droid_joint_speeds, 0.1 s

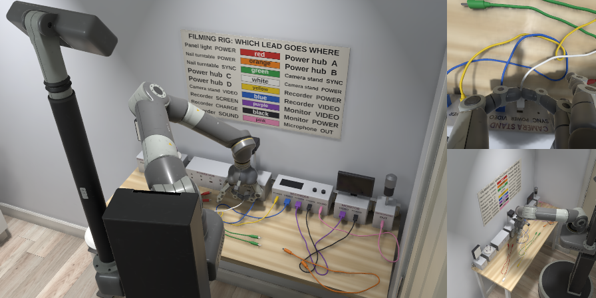R joints -30 72 -51 106 -82 -56 47, 565 -99 49, 3 0 -100, 17 99 1, 0, tips 0 -12 158, 30 95 176, 0 8 161, -30 95 176. Torso joints 857. Base. Camera -809 -318 1312, 79 17 -59, 16 -99 -6

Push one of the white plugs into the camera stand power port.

[0.09, 0.15, 0.02, -0.34, -0.30, -0.21, 0.43, 1.00, 0.000, 0.000, 0.000, 0.000, 0.000, 0.000, 0.000, 0.000, 0.000, 0.000, 0.000, 0.000, 0.001, 0.000, 0.000, 0.00]
